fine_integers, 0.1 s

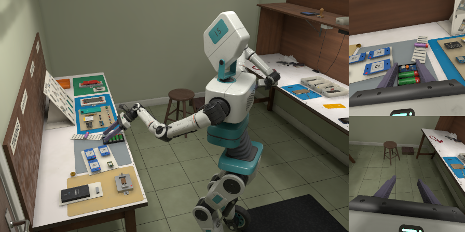R -5 -614 151, 41 -66 -62, -85 -53 0, 76. L 725 242 38, 60 55 -59, 68 -73 1, 62. Base. Camera -365 1521 1035, 39 -79 -47, -90 -44 -1
-533,-61406,15140,21898,-12166,10556,7594,72466,24206,3767,-23658,-9333,-12086,6213,0,0,0

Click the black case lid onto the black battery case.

-535,-61402,15120,21898,-12170,10556,7594,72466,24205,4067,-23651,-9342,-12086,9813,4,2,0
